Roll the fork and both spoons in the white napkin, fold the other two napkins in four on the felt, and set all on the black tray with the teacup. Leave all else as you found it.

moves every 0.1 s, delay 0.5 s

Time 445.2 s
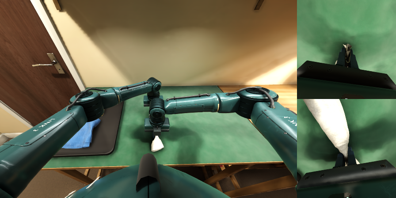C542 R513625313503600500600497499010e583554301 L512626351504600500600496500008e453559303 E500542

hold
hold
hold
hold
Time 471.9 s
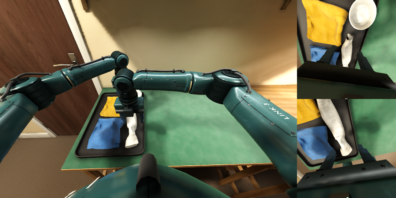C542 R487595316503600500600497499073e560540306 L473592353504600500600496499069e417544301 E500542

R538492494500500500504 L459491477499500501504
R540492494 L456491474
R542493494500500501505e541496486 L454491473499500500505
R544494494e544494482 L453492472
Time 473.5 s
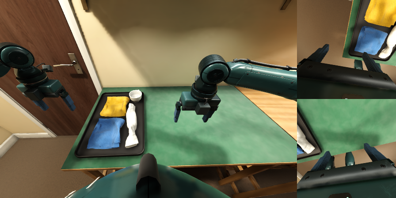C542 R548583307500600501600500500110e617537281 L407578316500600500600500499110e371539252 E500542

hold
hold
hold
hold
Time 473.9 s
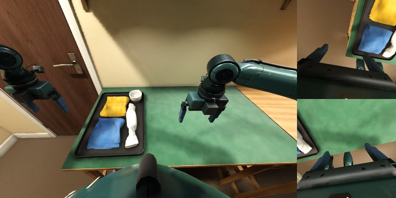C542 R550583307500600500600500500110e619537278 L405578315500600500600500499110e370539250 E500542

hold
hold
hold
hold
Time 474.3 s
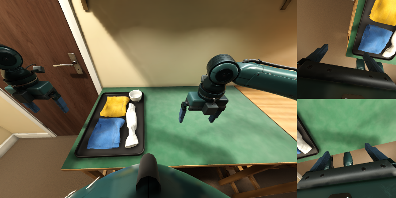C542 R550583306500600500600500500110e619537278 L405578315500600500600500499110e370539250 E500542

hold
hold
hold
hold
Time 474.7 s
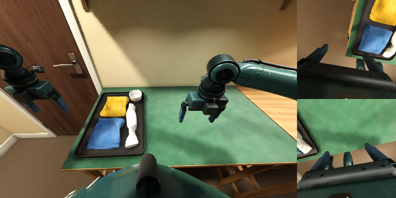C542 R550583306500600500600500500110e619537278 L405578315500600500600500499110e370539250 E500542

done
